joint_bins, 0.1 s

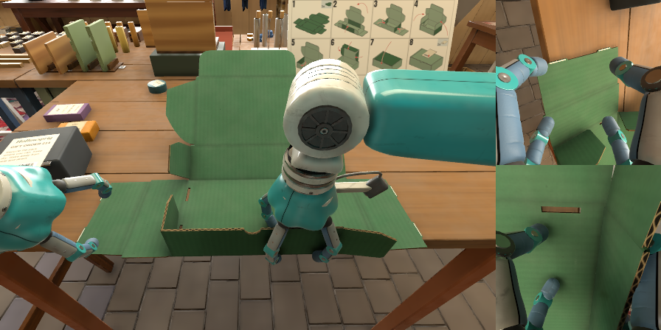R joints 47 22 -71 95 50 -87 -61, 356 -68 14, 0 0 -100, -74 67 0, 72, tips 0 -45 122, 41 0 123, 0 40 123, -38 0 122. L joints 18 46 -55 132 9 -91 -70, 354 234 72, 52 8 -85, 63 64 45, 81, tips 0 47 123, 46 0 123, 0 -47 123, -46 0 123. Torso joints 534. Base. Head 0 42. Camera 159 0 334, 74 0 -67, 0 -100 0

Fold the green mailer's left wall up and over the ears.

128 128 128 127 128 128 127 143 128 128 128 128 128 128 128 128 128 128 128 128 122 128 125 125 118 138 133 163 128 128 128 128 128 128 128 128 128 128 128 128 128 128 128 128 128 128
